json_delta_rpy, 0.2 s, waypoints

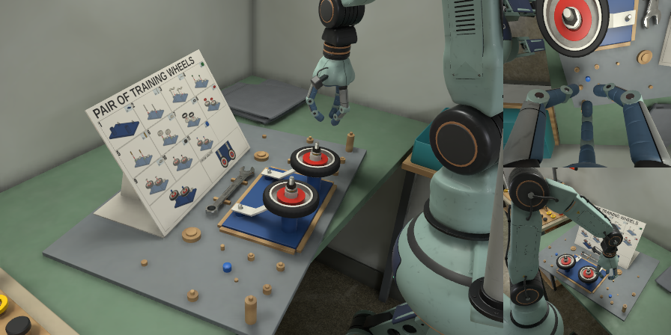R 275 -190 170, 1 0 -100, 77 -63 1, 24, tips 0 -23 146, 17 10 146, -16 9 146. Base. Camera 35 789 644, 35 -77 -53, -91 -42 0

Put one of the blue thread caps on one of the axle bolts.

{"arm": {"position": {"x": -0.6, "y": -21.5, "z": -7.2}, "rotation": {"roll": 0.0, "pitch": 0.4, "yaw": 29.9}, "grip": 0.18, "thumb": {"thumb_x": 0.0, "thumb_y": 2.5, "thumb_z": -0.6}, "index": {"index_x": 0.9, "index_y": 0.6, "index_z": 1.1}, "middle": {"middle_x": -2.0, "middle_y": 1.6, "middle_z": 1.2}}, "base": {"forward": -0.1, "left": 0.4, "turn_left": 0.0}}
